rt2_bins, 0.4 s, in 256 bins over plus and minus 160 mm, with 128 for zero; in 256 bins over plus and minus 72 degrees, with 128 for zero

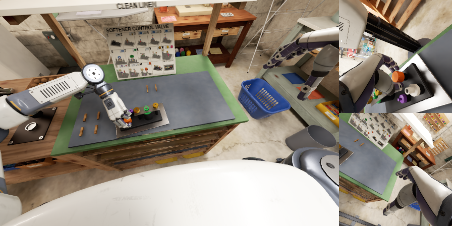R 290 -346 1195, 0 0 -100, 100 0 0, 96, tips 15 -12 123, 21 106 124, 4 106 125, -13 107 122, -28 104 102. L 418 135 921, 4 -33 -94, 99 13 0, 37, tips 16 -20 124, 24 -72 125, 6 -72 125, -10 -41 58, -22 -41 52. Base. Head -11 57. Camera 119 -13 1388, 54 -10 -84, -19 -98 0

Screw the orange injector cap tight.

0 128 128 128 128 128 128 0 128 128 128 128 128 128 128 128 128 128 128 128 128 128 128 128 127 128 129 128 207 156 128 127 128 128 129 128 128 128 128 128 128 131 129 130 131 128 128 128 128 128
